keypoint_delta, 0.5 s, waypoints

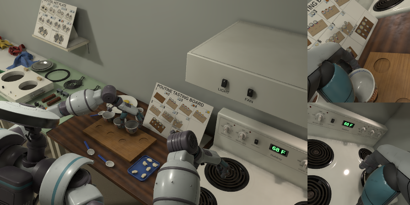R 199 921 784, 0 100 -1, 97 0 25, 119, tips 21 -14 152, 30 130 154, 6 130 155. L -144 1153 1380, 1 100 -1, -100 1 -9, 72, tips 22 -9 153, 34 -102 155, 9 -102 154. Camera 1248, 0 58 81, 100 1 0

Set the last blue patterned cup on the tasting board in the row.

R501500500t500500500 L503513500512499503483501502t500489500i499506500m500506499
